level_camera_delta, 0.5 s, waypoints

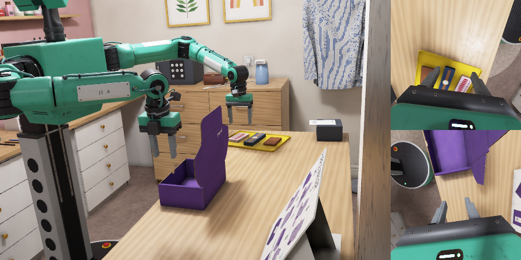R -117 364 1028, 3 99 11, 93 1 -37, 45. L 164 451 1625, 0 100 -1, -90 1 43, 77. Base. Camera 586, -2 28 96, 100 8 0

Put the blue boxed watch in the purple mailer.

R501499500500500500500 L576534597500517499500 B500500500
